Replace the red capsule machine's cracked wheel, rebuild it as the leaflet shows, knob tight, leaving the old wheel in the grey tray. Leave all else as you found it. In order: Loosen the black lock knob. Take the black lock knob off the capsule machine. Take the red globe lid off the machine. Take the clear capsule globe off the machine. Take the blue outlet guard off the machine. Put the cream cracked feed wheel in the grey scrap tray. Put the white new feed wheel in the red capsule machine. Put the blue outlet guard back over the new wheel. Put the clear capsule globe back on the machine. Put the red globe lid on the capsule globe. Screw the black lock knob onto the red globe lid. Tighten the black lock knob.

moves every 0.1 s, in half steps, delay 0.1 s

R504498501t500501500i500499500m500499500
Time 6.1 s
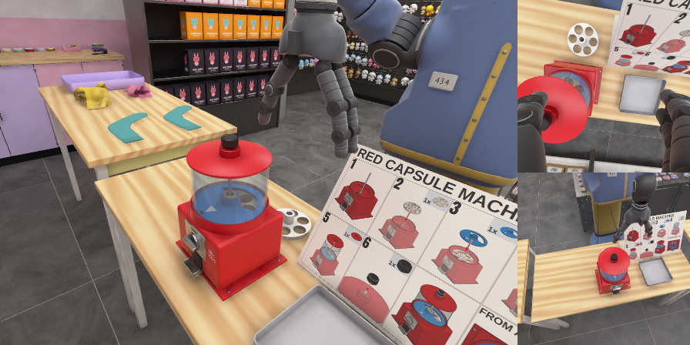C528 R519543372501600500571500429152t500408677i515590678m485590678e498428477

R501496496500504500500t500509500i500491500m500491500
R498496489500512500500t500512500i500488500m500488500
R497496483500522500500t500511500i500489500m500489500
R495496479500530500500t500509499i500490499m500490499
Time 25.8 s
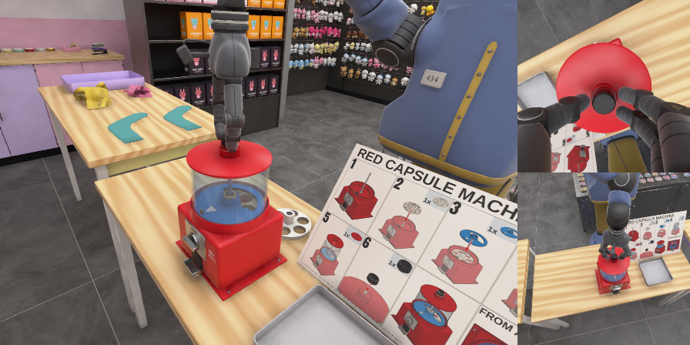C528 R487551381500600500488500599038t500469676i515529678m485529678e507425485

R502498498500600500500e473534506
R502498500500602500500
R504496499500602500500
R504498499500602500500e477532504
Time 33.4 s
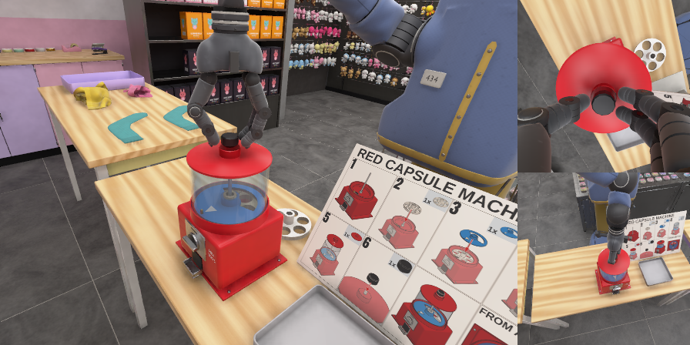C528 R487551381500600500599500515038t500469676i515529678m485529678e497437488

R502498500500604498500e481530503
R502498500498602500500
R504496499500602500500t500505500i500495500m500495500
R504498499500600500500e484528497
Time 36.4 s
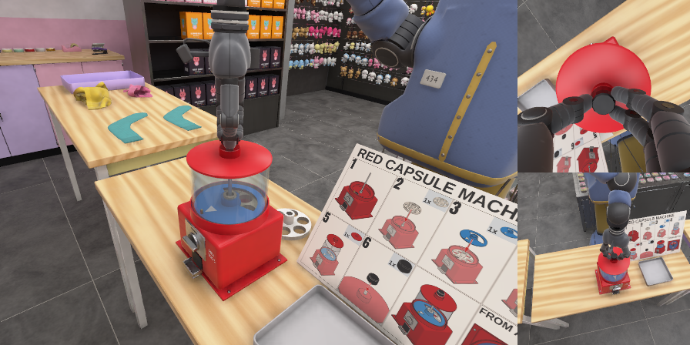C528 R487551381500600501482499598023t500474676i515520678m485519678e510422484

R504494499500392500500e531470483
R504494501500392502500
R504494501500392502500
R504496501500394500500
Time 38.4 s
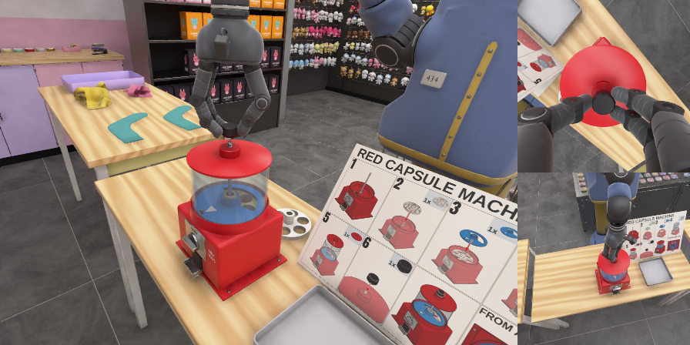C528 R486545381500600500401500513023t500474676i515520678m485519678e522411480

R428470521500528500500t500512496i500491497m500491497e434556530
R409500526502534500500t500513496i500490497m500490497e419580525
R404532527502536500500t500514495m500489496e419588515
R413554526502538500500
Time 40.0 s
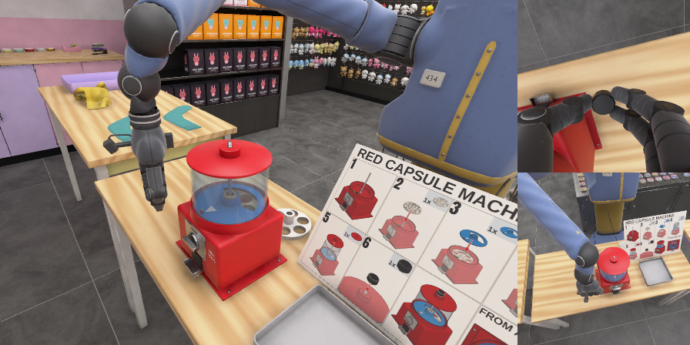C528 R443601394501600501463499593023t500474676i515519678m485519678e481472489

R502586500498522502500
R502568500500512502500
R502544498
R502528498t500509498i500493498m500493498
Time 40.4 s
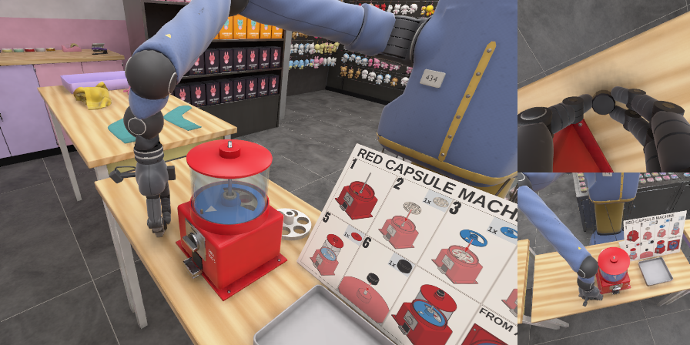C528 R442618394500600501477499597023t500474676i515519678m485519678e477485488

R502512500
Rt500509497
Rt500510496i500492497m500492497
Rt500512496i500491497m500491497
Rt500509497i500493498m500493498
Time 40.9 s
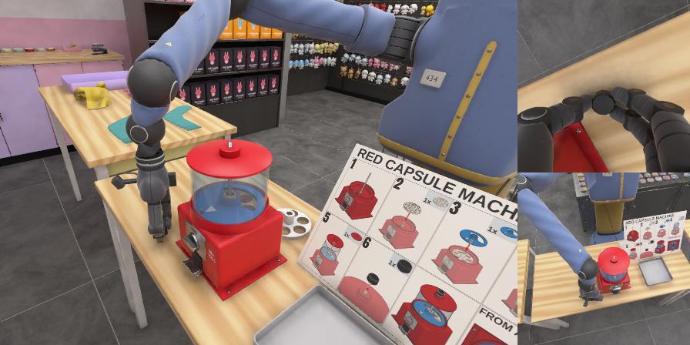C528 R442621394500600501477499597023t500474676i515519678m485519678e477488487

Rt500503499i500498499m500498499
Rt500499500i500501500m500501500
Rt500498500i500502500m500502500
Rt500497500i500503500m500503500
hold
R502494500t500496500i500506500m500506500
R502476500t500492500i500512500m500513500
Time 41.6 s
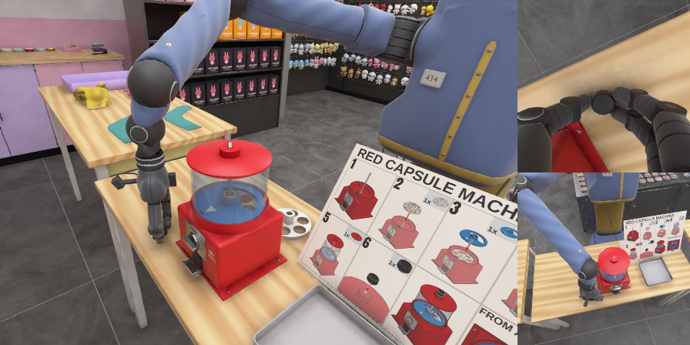C528 R442621394500600501477499597029t500471676i515522678m485522678e477488487

R504452499t500494500i500508500m500509500
R504424499500504500500t500495500i500507500m500508500
R504410499500510500500t500500501e510456504
R507398497500516500500m500502500e511452506
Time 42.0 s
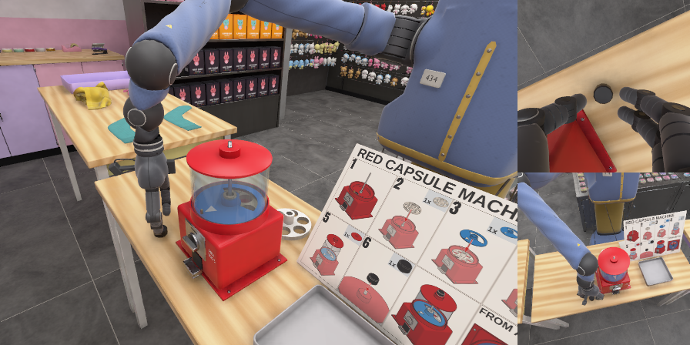C528 R442610394500600501479499598046t500464676i515532678m485532678e478483489

R513392496500520500500e513450506
R517392497500524500500t500501500
R521392495500526498500
R528396492500526498500e516452499
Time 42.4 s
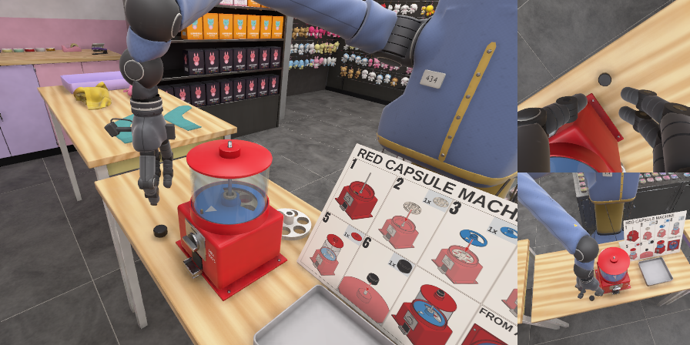C528 R445588393500600500494500600046t500465677i515533678m485534678e480471492

R532398491502526498500e526432490
R540398488502528500500e530426489
R547400485500528500500e536422488
R555408485500528498500e534434489
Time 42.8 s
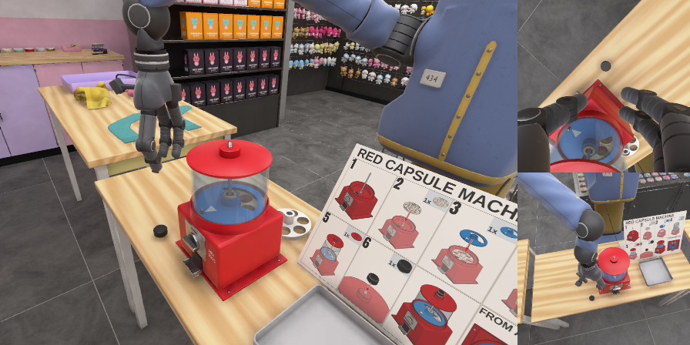C528 R452567391500600500514500599046t500465677i515533678m485534678e486457493

R559410483500528498500e537434486
R568416479500528500500e539436486
R577424476500526500500e535444485
R583436475500524498500e537446482
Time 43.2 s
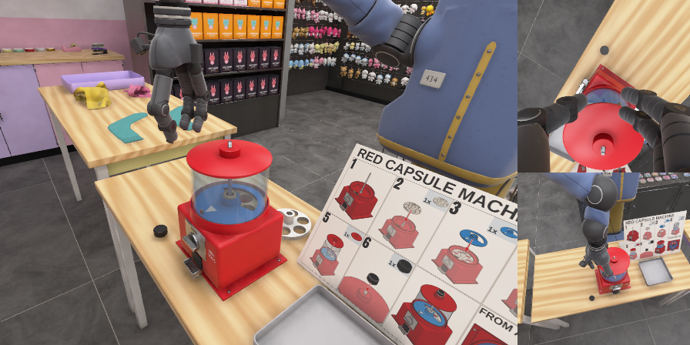C528 R464549387500600500534500594046t500465677i515533678m485534678e494441492

R589450474500524498500e533454481
R585476473500522498500
R577498476500518498500
R551520484500512498500
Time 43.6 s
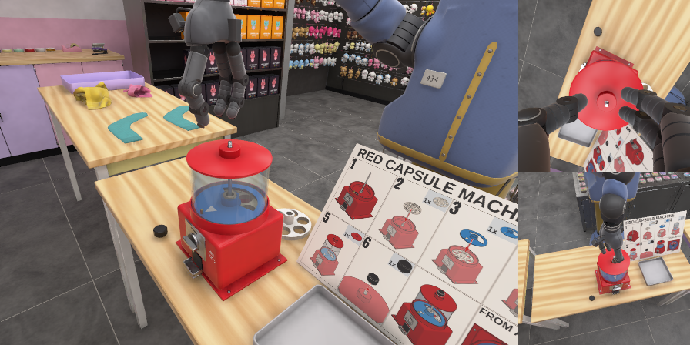C528 R482541382500600500550500587046t500465677i515533678m485534678e501432490

R526528492500508500500
R511520496
R506504499
hold
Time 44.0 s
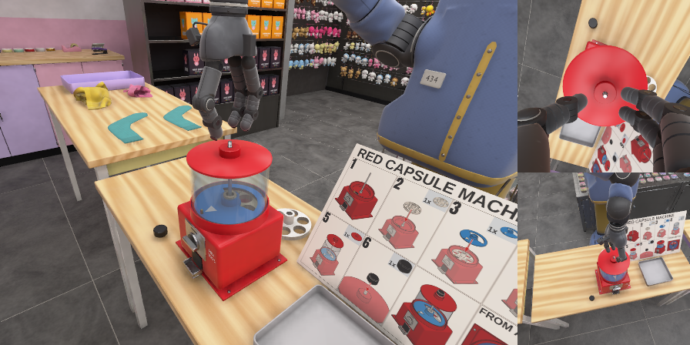C528 R486546380500600500554500584046t500465677i515533678m485534678e499434488

hold
R502514498
R502532498
R502542498
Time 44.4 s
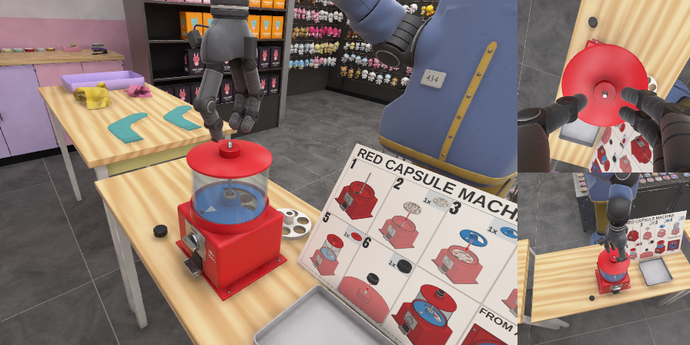C528 R487548380500600500554500584046t500465677i515533678m485534678e499435488

R502538498t500503500i500497500m500496500
R504530501t500504499m500498500
R504520501t500503500m500497500
R502508498t500504499i500497500m500497500
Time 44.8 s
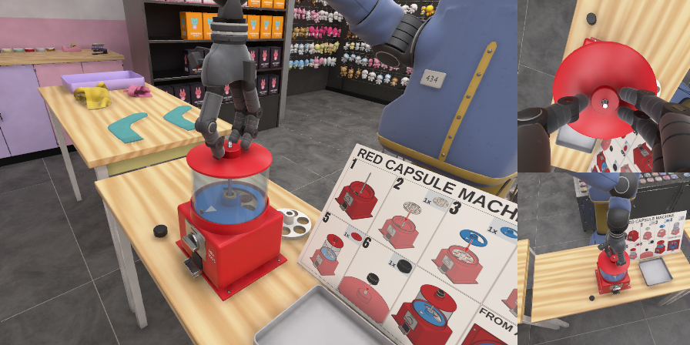C528 R487556380500600500554500584041t500468676i515531678m485531678e496440487

R502502498t500509498i500494499m500493499e501502496
Rt500499500i500499500m500499500
Rt500498500i500497500
Rt500501500i500499500m500499500
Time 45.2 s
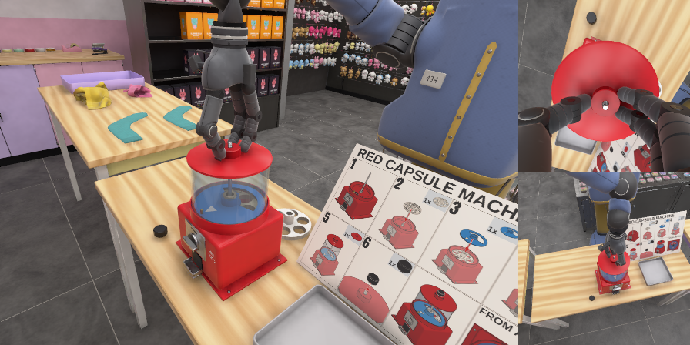C528 R487556380500600500554500584035t500471676i515528678m485528678e496440486

Rt500509498i500494499m500494499
Rt500514496i500490497m500490497
Rt500514496i500489497m500490497
Rm500490497
hold
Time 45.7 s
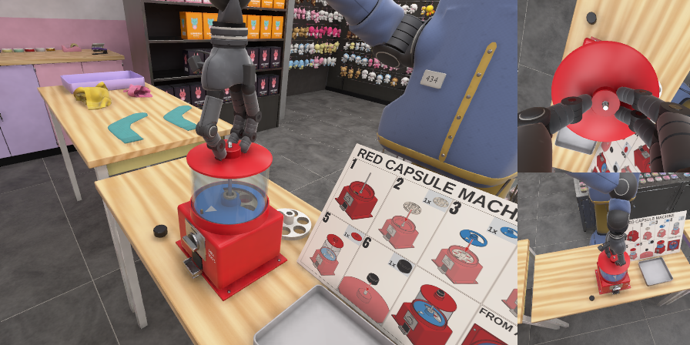C528 R487557380500600500554500584031t500473676i515527677m485527677e496440486

hold
R504484501
R504470501
R504450501
R504438499
R504438499
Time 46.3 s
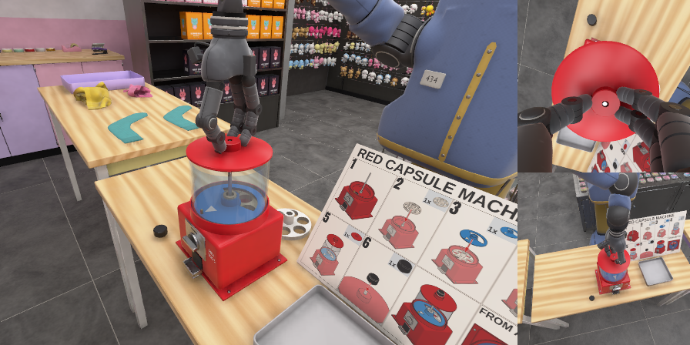C528 R487552381500600500554500584031t500473676i515527677m485527677e497438487

R504450499
R504472499
hold
hold
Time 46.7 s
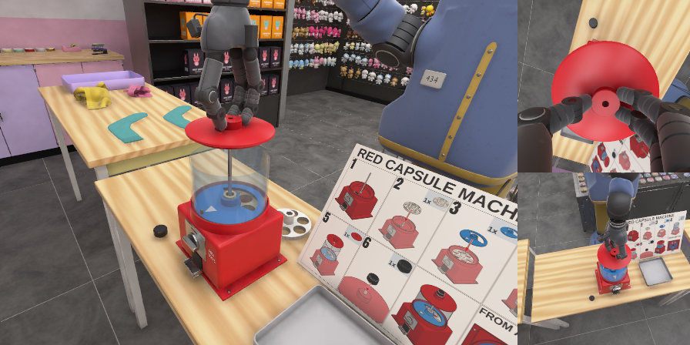C528 R487542380500600500554500584031t500473676i515527677m485527677e500433488

hold
R504476513500504500500e507488509
R505460529500510500500e520464526
R510458560500516500500e521458556
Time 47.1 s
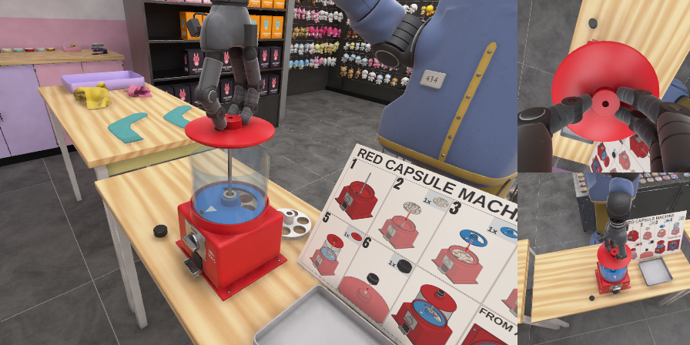C528 R487541381500600500555500584031t500473676i515527677m485527677e501432489

R514472589500520500500e507476584
R513496607500524500500e490502600
R511518607500526500500e482520600
R510538601502526500500e479532592
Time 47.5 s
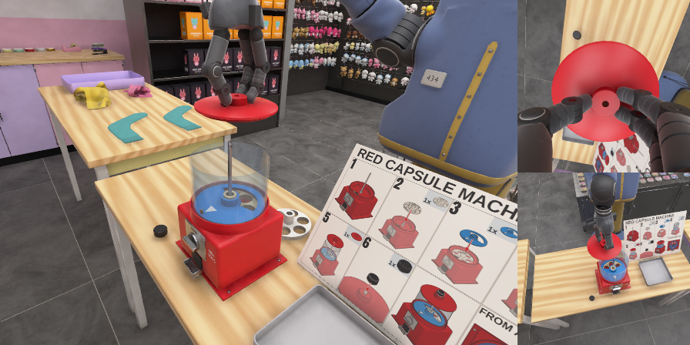C528 R489536398500600500566500575031t500473676i515527677m485527677e503426506

R513552595502528498500e476538585
R512566587502530498500e473546577
R511574579502528500500e473550568
R509582570502528500500e473556556
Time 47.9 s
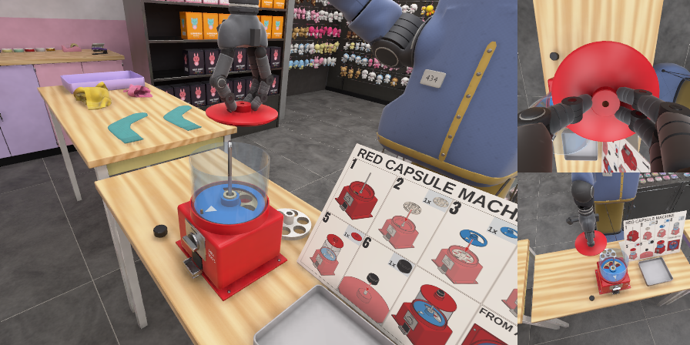C528 R490547419500600500580500560031t500473676i515527677m485527677e498433525

R508588562500530500500e465572553
R508594552500530500500
R507598544500528500500
R506602535502528500500
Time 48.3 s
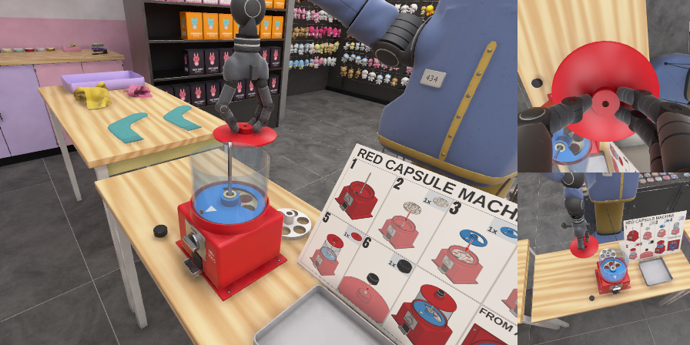C528 R491566432500600500591500541031t500473676i515527677m485527677e492447536

R506602527500528500500e474562510
R505606521500526500500e473564504
R503604517500524500500e474564500
R504606513500524500500e473568492
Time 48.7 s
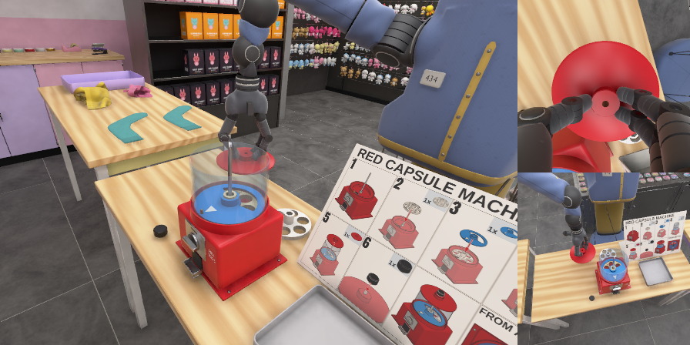C528 R492589439500600501597500522031t500473676i515527677m485527677e486460538

R503600507500522500500
R503584505500514500500e475574494
R502564500500508502500e477578504
R502540500e484566510
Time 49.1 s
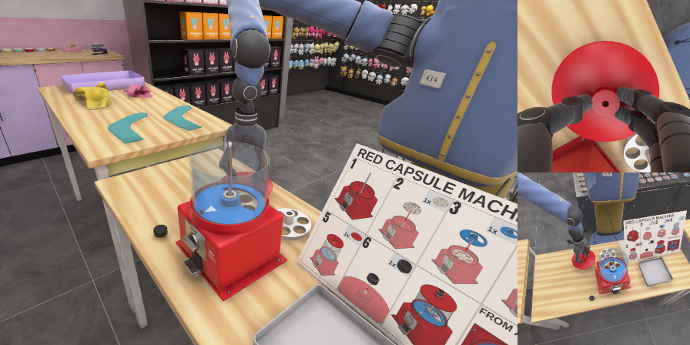C528 R492611441501600502600499507031t500473676i515527677m485527677e480474535

R504526501e490548509
R502508498
hold
hold
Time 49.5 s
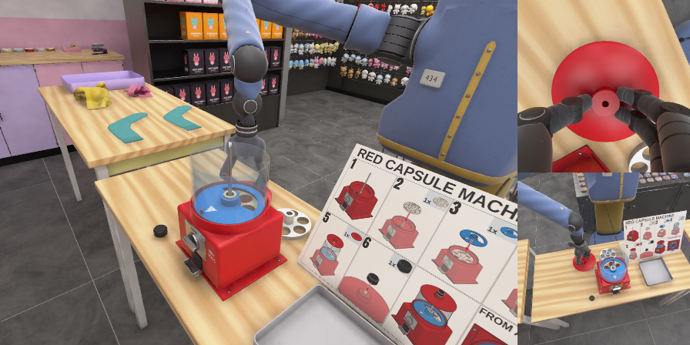C528 R492617441500600501600500506031t500473676i515527677m485526677e478483536

R502500498t500506498i500495499m500495499
Rt500501500i500500501m500500501
R502500500t500498500i500502500m500502500
Rt500497500i500503500m500503500
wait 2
R502488500t500497500i500504500m500504500
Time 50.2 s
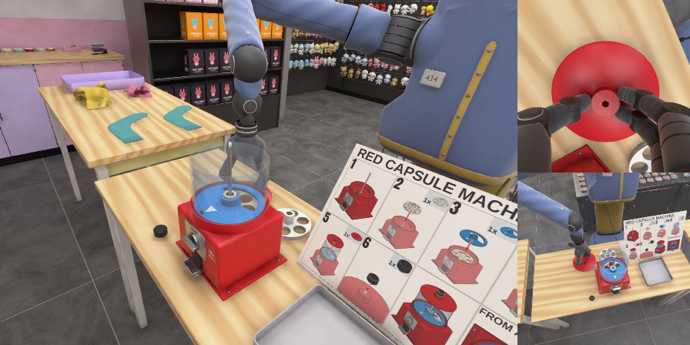C528 R492617441500600501600500506036t500470676i515528677m485528677e478484536

R502466500t500497500i500505500m500505500
R502438498500502500500t500491501i500509501m500509501
R505414497500508500500t500484501i500516501m500516501e515456523
R504400490500516500500t500479501i500520501m500520501e516452517
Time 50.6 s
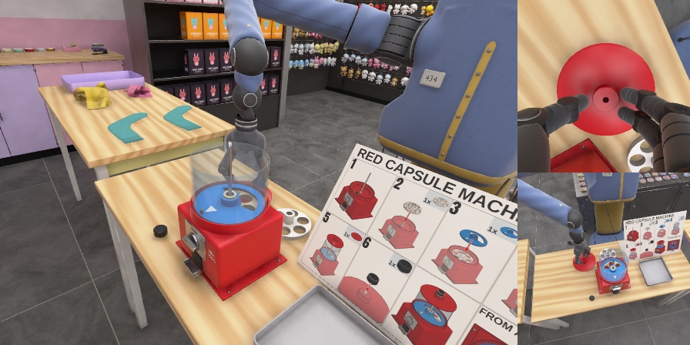C528 R492611441500600501600500505044t500466676i515533677m485533677e479481538

R503394484500522500500e517450509
R500394474500526500500e516446499
R499396467500528500500m500504500
R499398455500530500500e514448474
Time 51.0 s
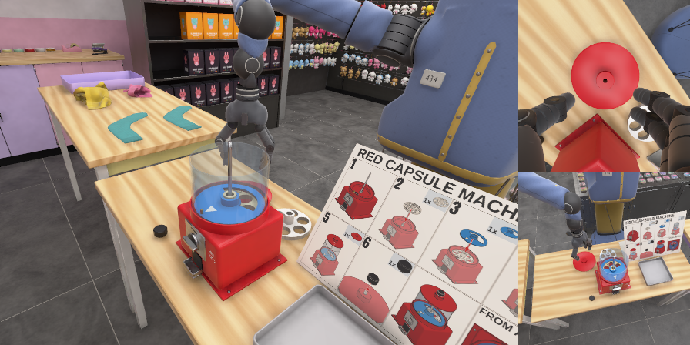C528 R492590438500600500600500490083t500447677i515552678m485552678e483469539

R498402449502532498500e521424457
R497408441502530498500e522422449
R497412433500530500500e527422446
R495418428500532500500e530426440
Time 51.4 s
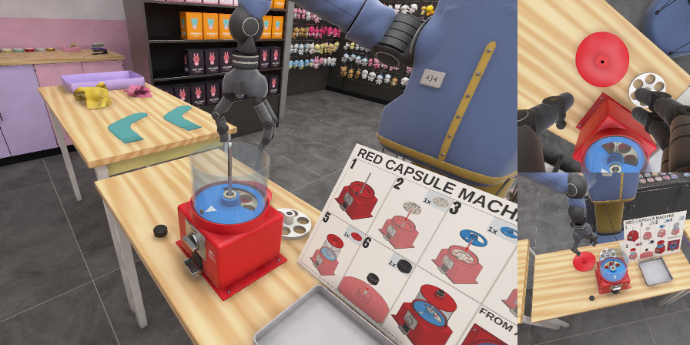C528 R491570427500600501595500469085t500446677i515553678m485553678e487454531

R494420424500534500500e527440435
R495426418500532500500e517462434
R494434414498530500500e522456425
R494442410498530502500e532448418
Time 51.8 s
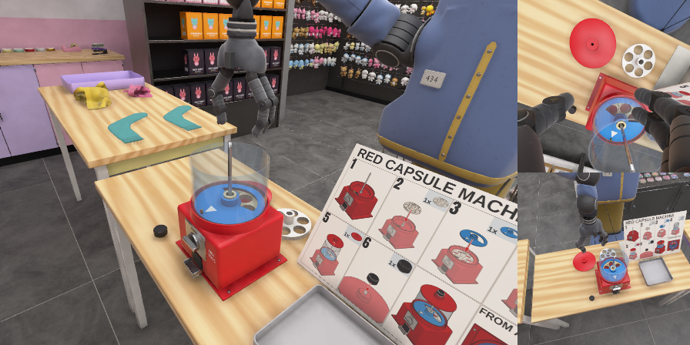C528 R490553411501600500585500447085t500446677i515553678m485553678e493441517

R495448404500530502500e527464411
R495464404500526502500e515488409
R494484410498522500500e506504416
R495506430498518500500e498516435
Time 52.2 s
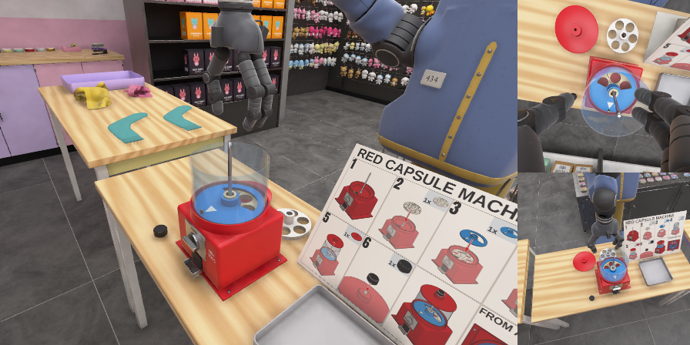C528 R488543392500600500572500430085t500446677i515553678m485553678e499432499

R497530457498512502500
R501544482500506502500
R503544494
R504534499
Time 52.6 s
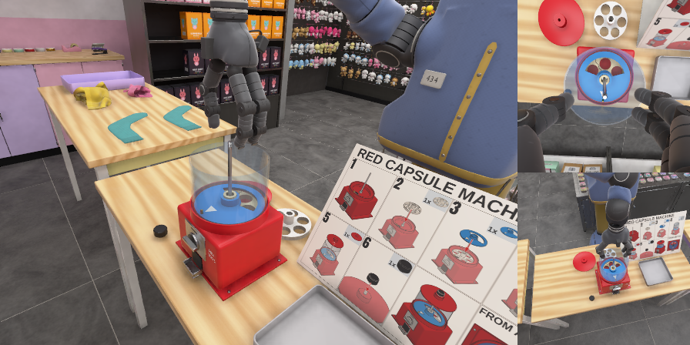C528 R487549381501600500564500424085t500446677i515553678m485553678e498436488

R504514501498500502500
R504500501
hold
hold
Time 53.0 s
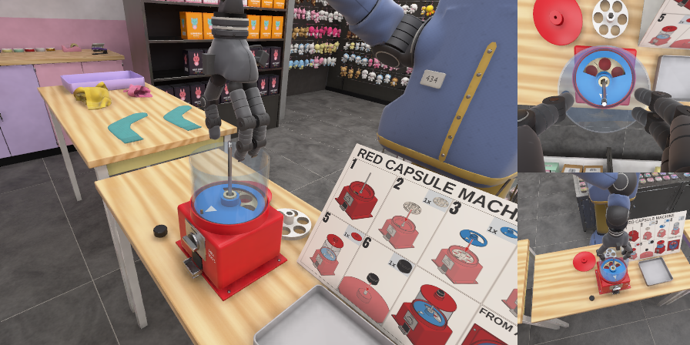C528 R487553381500600500564500423085t500446677i515553678m485553678e496439488

Rt500496500i500504500m500504500
Rt500479500i500521500m500520500
Rt500457493i500544493m500543493
Rt500446484i500551487m500551487
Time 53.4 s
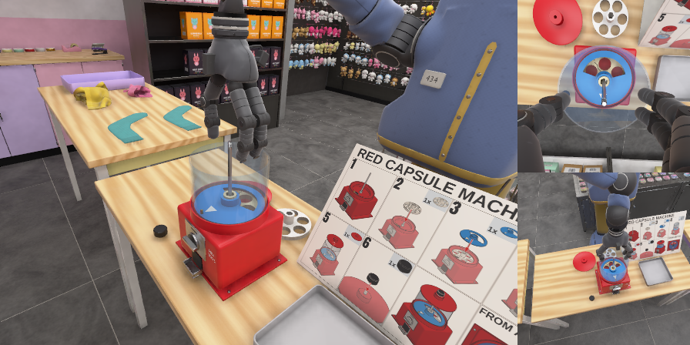C528 R487553381500600500564500423107t500434677i515564679m485564679e496439488

Rt500454480i500546482m500546482
Rt500475486i500528486m500529486
Rt500489493
Rt500495496
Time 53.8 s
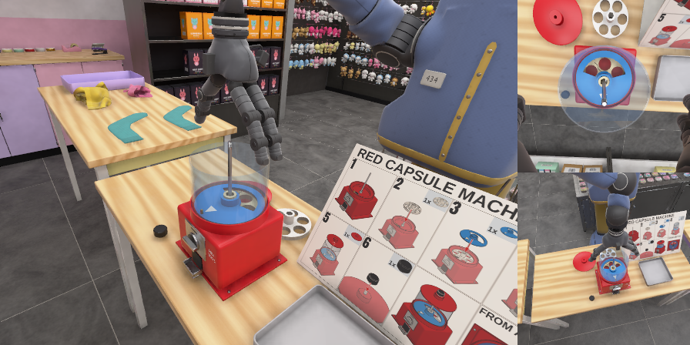C528 R487553381500600500564500423152t500386661i515616662m485616662e496439488

Rm500501499
hold
R502502498t500512509i500494503m500493503
R502518500t500515512i500487508m500487508
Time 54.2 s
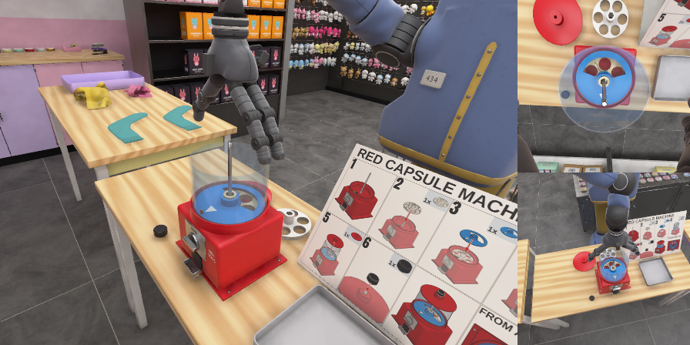C528 R487553381500600500564500423152t500381657i515618661m485618660e496439488

R504532501t500514511m500488508
R504540501t500510507i500489507m500489508e487522492
R502538498t500504503i500490507m500488508e489520492
R502530498t500504503i500490507m500494504
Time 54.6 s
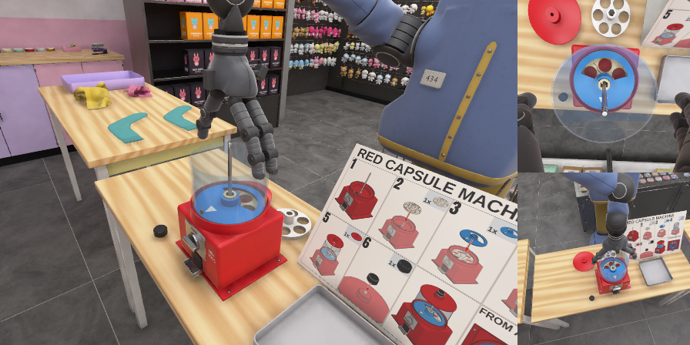C528 R487561381500600500564500424152t500397670i515605669m485605669e494442487

R504520501t500503502i500496503m500495503
Rt500504503i500496503m500497503
Rt500501500i500499500m500499500
R502496498m500499501
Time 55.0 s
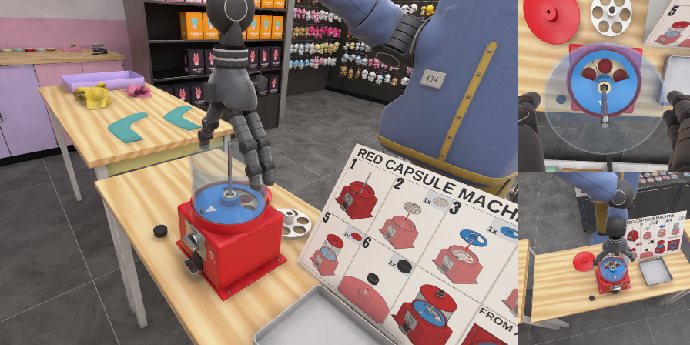C528 R487565381500600500564500423152t500401672i515598674m485598674e493444487

Rt500504503i500495503m500493504
Rt500503502i500497502m500496503
Rt500504502m500494503
Rt500505503i500495503m500493502
Rt500503502m500493501
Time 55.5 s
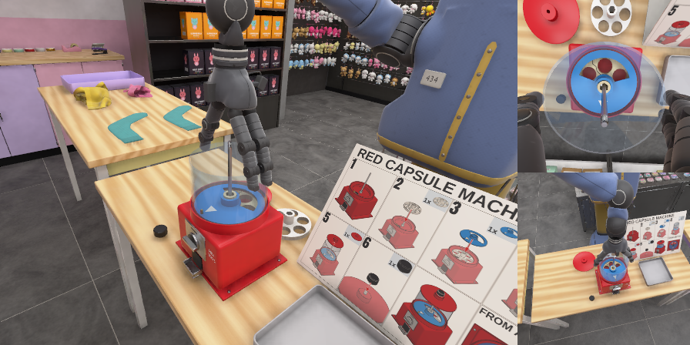C528 R487565381500600500564500423152t500404674i515594676m485593677e493444487

Rt500503502i500495502m500498501
Rt500499499i500494500
Rt500501500i500499500m500498501
Rt500506502i500498501m500492502
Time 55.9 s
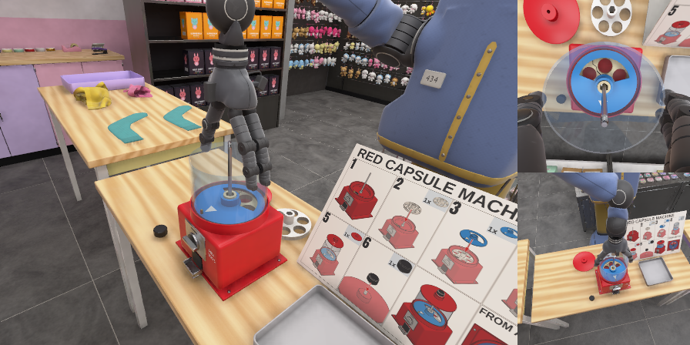C528 R487564381500600500564500423152t500406676i515589678m485590678e493444486

Rt500512505i500495503m500490503
Rt500514506i500490504m500490503
Rt500513505
Rt500514505i500490503m500489503
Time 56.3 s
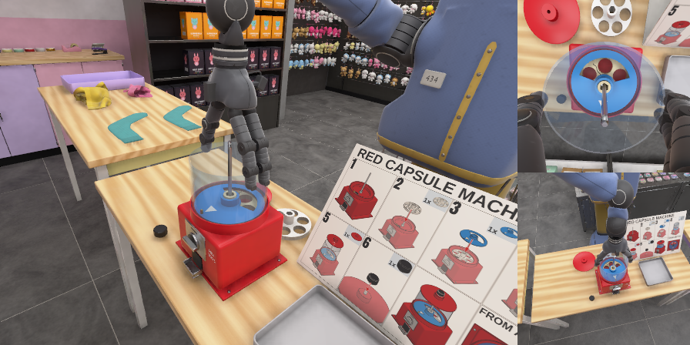C528 R487564381500600500564500423152t500408676i515588679m485588678e493444486

hold
hold
R502484500
R502466500
R504440501
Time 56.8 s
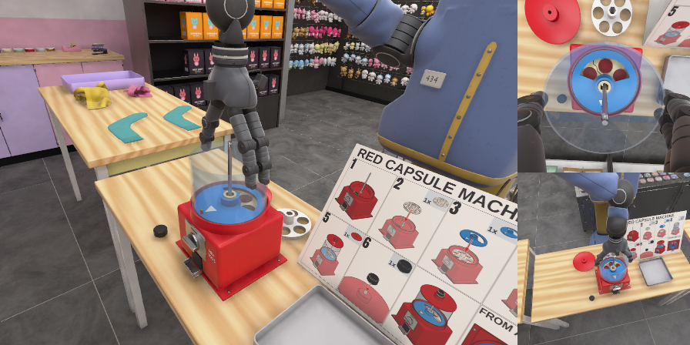C528 R487563381500600500564500424152t500408677i515588678m485588678e493444486

R504418499e521464507
R504400499e530452505
R504392499e532450503
R504390499e546436501
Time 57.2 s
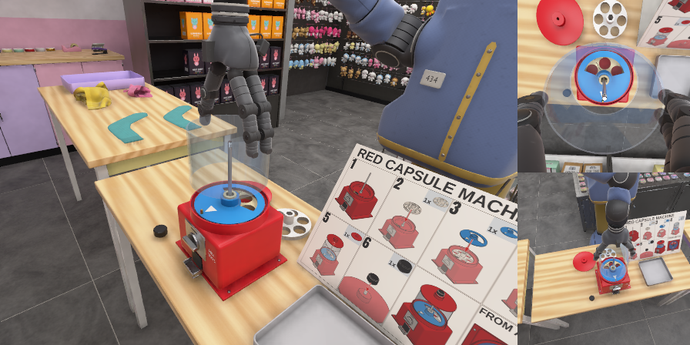C528 R487546381500600499564499424152t500408677i515588678m485588678e498436489

R504396501e557426497
R504414501e547442496
R504438499
R502470500
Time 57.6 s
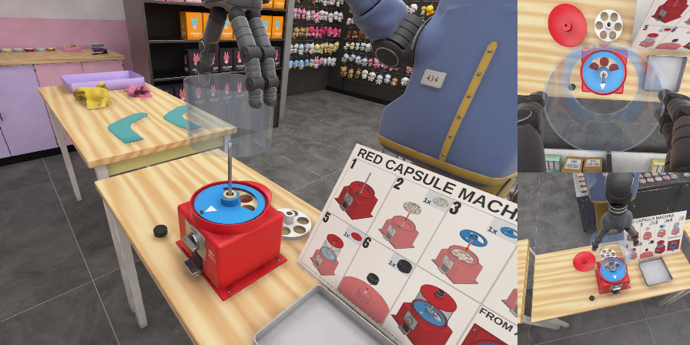C528 R487526381500600499564499424152t500408677i515588678m485588678e508422490

hold
hold
Rm500488503
R504494501
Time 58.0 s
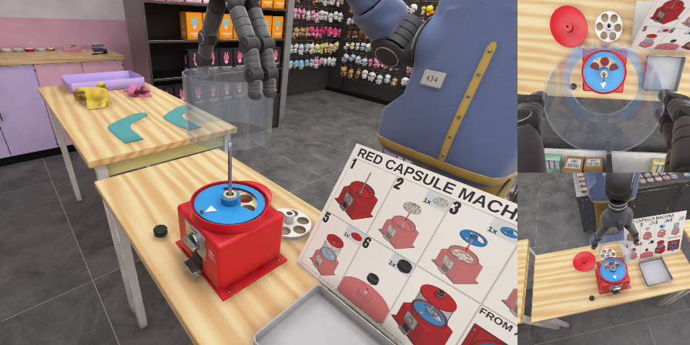C528 R487524381500600499564499423152t500408677i515588678m485588678e509421490

R497482508
R485474518
R467484541
R451504563e487508542
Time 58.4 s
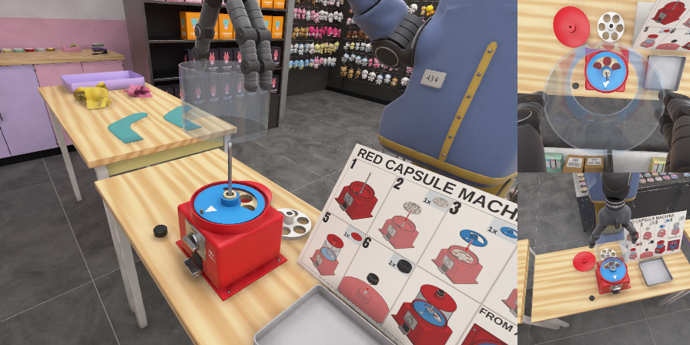C528 R484521384500600499564500424152t500408677i515588678m485587678e510420492

R439524573e480516549
R437538573e474524548
R440550571502500500500
R444554568
